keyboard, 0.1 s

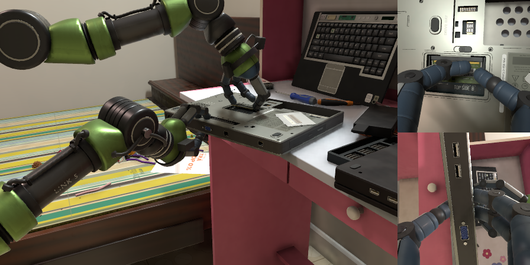R -5 243 743, 52 -1 85, -1 -100 0, 17, tips 0 -17 143, 12 17 145, -12 17 145. L 107 213 800, 24 88 41, 64 18 -74, 26, tips 0 21 142, 12 -1 137, -12 -43 148. Camera 258, -2 33 94, 100 5 0

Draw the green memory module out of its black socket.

R> x15 L> a1 r1 s1 x26
